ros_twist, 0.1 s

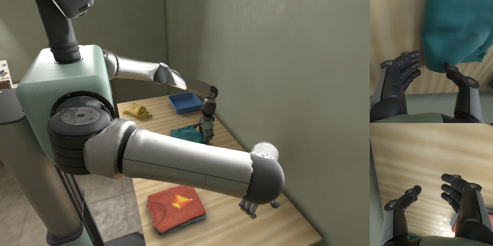R 598 -222 123, 14 0 -99, -93 -33 -13, 42, tips 0 -31 145, 23 29 147, 0 29 147, -23 28 147. L 622 326 84, 0 17 -98, -13 98 17, 45, tips 0 33 145, 23 -31 147, 0 -31 147, -23 -31 147. Base. Camera 151 -612 897, 28 77 -57, 94 -34 0

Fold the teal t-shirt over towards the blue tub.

right_twist: {linear: {x: 0.000, y: 0.000, z: 0.000}, angular: {x: 0.00, y: 0.00, z: 0.00}}
right_gripper: {position: 0.042}
right_thumb: {thumb_x: 0.000, thumb_y: 0.000, thumb_z: 0.000}
right_index: {index_x: 0.000, index_y: 0.000, index_z: 0.000}
right_middle: {middle_x: 0.000, middle_y: 0.000, middle_z: 0.000}
right_ring: {ring_x: 0.000, ring_y: 0.000, ring_z: 0.000}
left_twist: {linear: {x: 0.003, y: 0.004, z: -0.025}, angular: {x: 0.00, y: 0.00, z: 0.00}}
left_gripper: {position: 0.044}
left_thumb: {thumb_x: 0.000, thumb_y: 0.000, thumb_z: 0.000}
left_index: {index_x: 0.000, index_y: 0.020, index_z: 0.010}
left_middle: {middle_x: 0.000, middle_y: 0.020, middle_z: 0.010}
left_ring: {ring_x: 0.000, ring_y: 0.020, ring_z: 0.010}
cmd_vel: {linear: {x: 0.000, y: 0.000}, angular: {z: 0.00}}
